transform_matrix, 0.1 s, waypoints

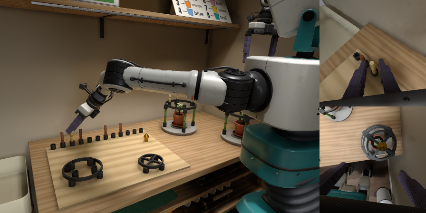R 440 -160 431, 0 0 -100, 0 -100 0, 128. L 564 690 92, 27 58 -77, 91 -42 0, 30. Base. Camera -413 571 483, 92 -28 -28, -28 -96 5
right matrix: 1.000 0.000 0.000 0.440 0.000 -1.000 0.000 -0.160 0.000 0.000 -1.000 0.431; gripper: 0.128
left matrix: 0.319 0.908 0.272 0.564 0.697 -0.419 0.582 0.690 0.642 0.004 -0.767 0.092; gripper: 0.030
base: 0.000 0.000 0.000

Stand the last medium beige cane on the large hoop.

right matrix: 1.000 0.000 0.000 0.440 0.000 -1.000 0.000 -0.159 0.000 0.000 -1.000 0.431
left matrix: 0.319 0.907 0.274 0.565 0.696 -0.420 0.582 0.693 0.643 0.005 -0.766 0.089
